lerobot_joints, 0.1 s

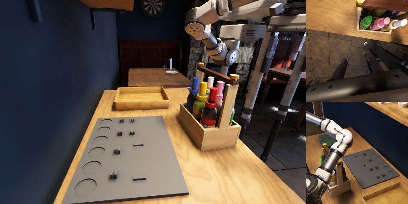R joints -23 117 -68 99 120 -105 111, 319 431 369, 1 0 -100, 34 -94 0, 59. Torso joints 690. Base. Camera 843 896 427, -16 -90 -40, -99 17 2
{"j1.pos": -22.5, "j2.pos": 116.6, "j3.pos": -68.4, "j4.pos": 99.1, "j5.pos": 120.4, "j6.pos": -105.0, "j7.pos": 110.8, "grip.pos": 54, "t1.pos": 689.9, "forward.pos": 0.0, "left.pos": 0.0, "turn_left.pos": 0.0}

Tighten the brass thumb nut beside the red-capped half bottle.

{"done": true}
